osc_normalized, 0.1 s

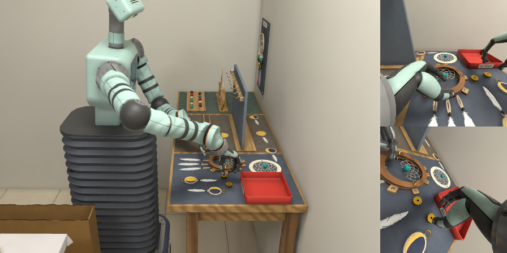R 486 -343 68, -1 0 -100, 92 40 -1, 33, tips 12 17 104, 20 63 105, 6 62 105. L 425 -181 49, 18 -72 -67, -97 -25 0, 15, tips 13 -20 104, 13 -58 105, 5 -36 62. Base. Camera 345 -1509 798, 0 91 -42, 100 0 0

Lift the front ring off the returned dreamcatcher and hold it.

[-0.019, 0.012, 0.017, -0.006, -0.001, -0.243, 0.17, 0.000, 0.000, 0.000, 0.000, 0.000, 0.000, 0.000, 0.000, 0.000, 0.007, -0.023, -0.041, 0.000, 0.000, 0.000, 0.62, 0.000, 0.000, 0.000, 0.000, 0.000, 0.000, 0.000, 0.000, 0.000, 0.000, 0.000, 0.000]
